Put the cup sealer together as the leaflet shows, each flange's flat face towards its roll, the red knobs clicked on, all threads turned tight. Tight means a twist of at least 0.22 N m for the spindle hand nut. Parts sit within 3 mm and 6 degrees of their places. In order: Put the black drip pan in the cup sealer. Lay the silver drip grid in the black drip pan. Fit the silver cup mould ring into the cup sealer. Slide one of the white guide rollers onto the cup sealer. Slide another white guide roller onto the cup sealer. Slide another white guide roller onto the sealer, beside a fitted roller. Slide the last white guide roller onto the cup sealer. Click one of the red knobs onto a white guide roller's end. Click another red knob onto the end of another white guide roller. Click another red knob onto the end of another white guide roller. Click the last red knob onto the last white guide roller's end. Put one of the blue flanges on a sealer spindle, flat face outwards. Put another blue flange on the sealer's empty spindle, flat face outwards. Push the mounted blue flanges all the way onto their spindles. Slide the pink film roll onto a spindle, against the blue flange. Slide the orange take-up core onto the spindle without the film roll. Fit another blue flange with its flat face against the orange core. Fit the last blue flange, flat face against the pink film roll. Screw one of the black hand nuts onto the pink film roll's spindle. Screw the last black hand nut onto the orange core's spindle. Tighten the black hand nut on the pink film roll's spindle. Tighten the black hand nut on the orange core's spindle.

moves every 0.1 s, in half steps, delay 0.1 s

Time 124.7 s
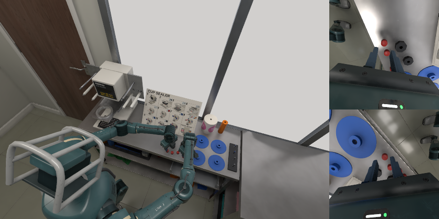C550 R545761371500600500424500435032e528699298 L516760382501600499575500566032e441712390

hold
hold
hold
hold
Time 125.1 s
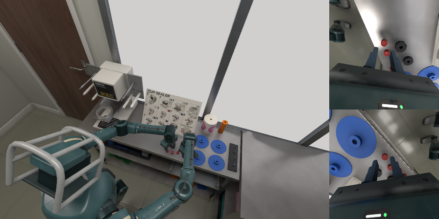C550 R545761371500600500424500435032e528699298 L516760382501600499575500566032e441712390

hold
hold
hold
R494522506500498500500 L493520505500498500500
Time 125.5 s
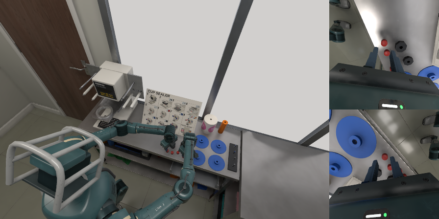C550 R545761371500600500424500435032e528699298 L516760382501600499575500566032e441712390

R490544510 L488542509500496500500
R491556509500498500500 L492558507
R498554504 L496556503
R500538500 L500538500
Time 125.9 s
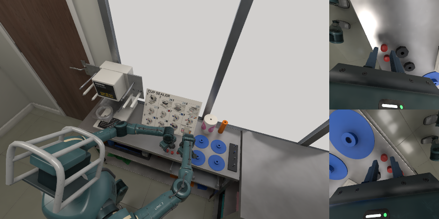C550 R543768372500600500425500434032e526703300 L514768383501600499574500567032e440715391

R501518498 L500518500
R502504501
hold
hold
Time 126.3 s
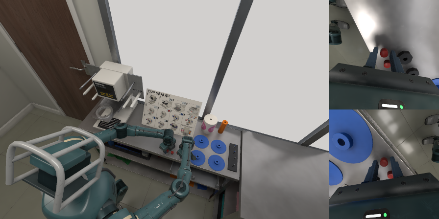C550 R543774372500600500425500434032e524705301 L514773383501600499574500567032e439718390

hold
hold
hold
hold
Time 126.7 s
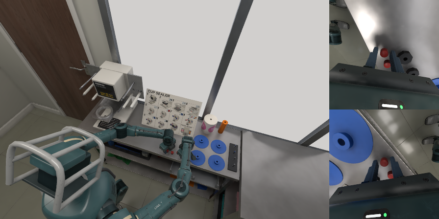C550 R543774372500600500425500434032e524705301 L514773383501600499574500567032e439718390

hold
hold
hold
hold
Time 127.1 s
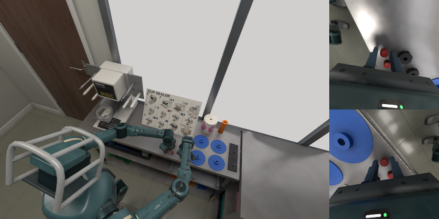C550 R543774372500600500425500434032e524705301 L514773383501600499574500567032e439717390

hold
hold
hold
hold
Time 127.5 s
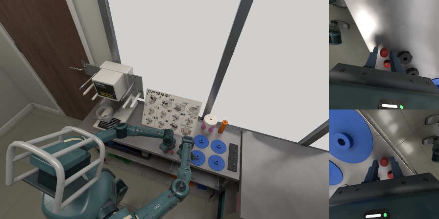C550 R543774372500600500425500434032e524705301 L514773383501600499574500567032e439717390

hold
R500500500500500500468 L500500500500500500468
hold
hold
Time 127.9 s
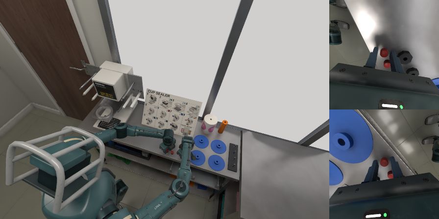C550 R543774372500600500425500434029e524705301 L514773383501600499574500567028e439717390

hold
hold
hold
hold
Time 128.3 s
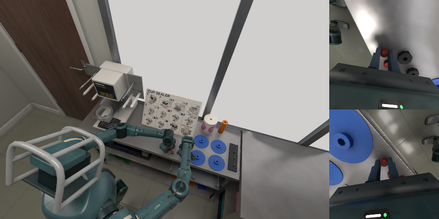C550 R543774372500600500425500434020e524705301 L514773383501600499574500567020e439717390

hold
hold
hold
hold
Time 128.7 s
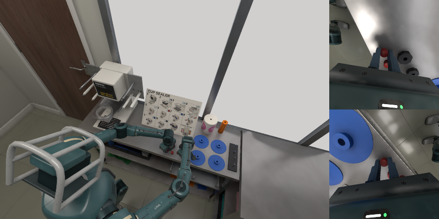C550 R543774372500600500425500434020e524705301 L514773383501600499574500567020e439717390

hold
hold
hold
R500482500 L500484500
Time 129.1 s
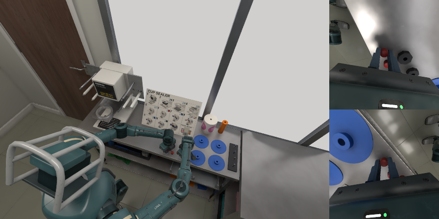C550 R543774372500600500425500434020e524705301 L514773383501600499574500567020e439717390

R500464500 L500462500
R502442501505500496500 L495434504505500496500
R504432505507500490500 L485418510509500491500
R510434510516500483500e526462473 L473410522516500483500
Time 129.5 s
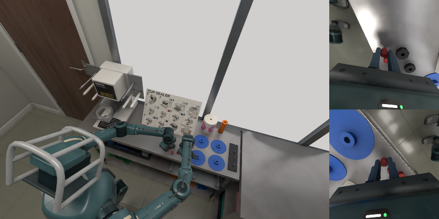C550 R544767372501600501425502434020e526702299 L514765384502600500574498567020e439715392

R512444516521500477500 L463408530521500477500
R514450517526500473500 L460410533524500472500
R515450519527500471500 L458408532524500472500e439466551
R516450517527500471500 L457408534526500473500
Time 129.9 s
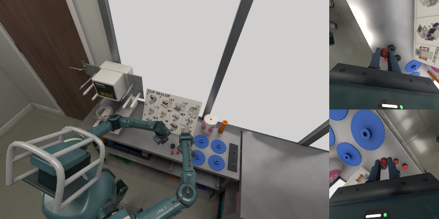C550 R546754375517597516427523436020e532695293 L507746389518597515572477565020e428710403

R516448517525500470500 L457406534526500473500
R516450517525500470500 L457406534525500470500
R515448519526498473500 L458406532525500470500
R515448519526500473500 L458406532526500473500
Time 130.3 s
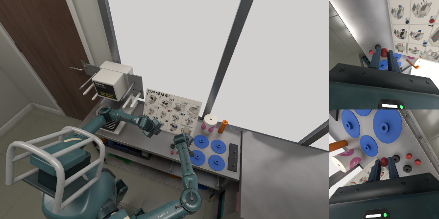C550 R549742380539585535436553444020e535691285 L496723397540585534563447557020e411702413

R514448517527500471500 L458406532526500473500
R512452516523500474500 L459414530523500474500
R511456513519500476500 L462422528521500477500
R508464511517500482500 L473436522517500482500
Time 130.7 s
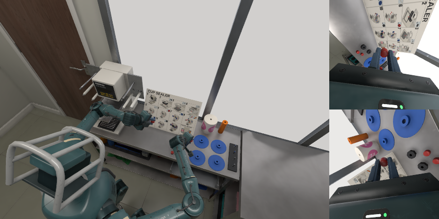C550 R552732383552570548447571454020e536690283 L488706403554570547552429547020e402697416

R505476507512500486500 L482458513511500488500
R505486503506500492500e500492500 L489476508508500493500
R502496501502500496500 L495490504
R502498501 L499496502
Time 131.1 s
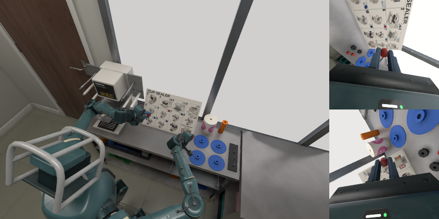C550 R553727385559560554455580460020e536689282 L484696406560559553544420540020e396695417

hold
R500500500
hold
hold
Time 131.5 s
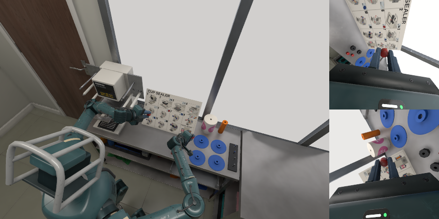C550 R553726385560559554456581461020e536688282 L484695406560559554544419539020e396694417

hold
hold
hold
hold
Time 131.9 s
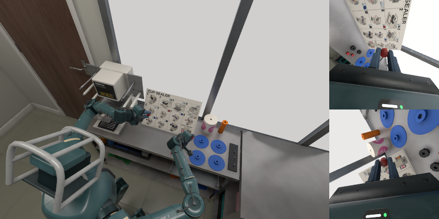C550 R553726385560559554456581461020e536688282 L484695406560559554544419539020e396694417

hold
B497502504
B490507513
B481513525
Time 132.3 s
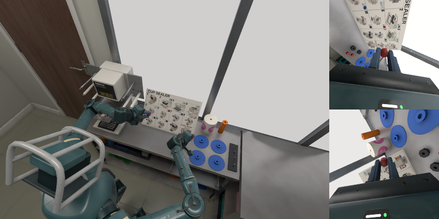C550 R553727385559559554456580460020e536688282 L483696406560559554544419539020e395694417

B473519537
B466524547
B459528555
B455531560
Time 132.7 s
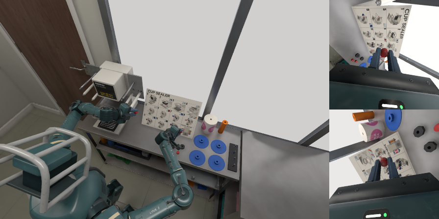C550 R530727397553560560460580456020e523688293 L458696411554559560540420544020e370694413

B452532564
B452532565
B452532565
B455530560
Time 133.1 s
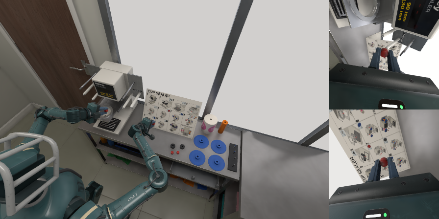C550 R484727412541559569469580449020e497688309 L411696412542559569531419550020e323694397

L503500499500498500500 B459528555
R501500498502500501500 B465524547
B472519538
L504502502 B480513528
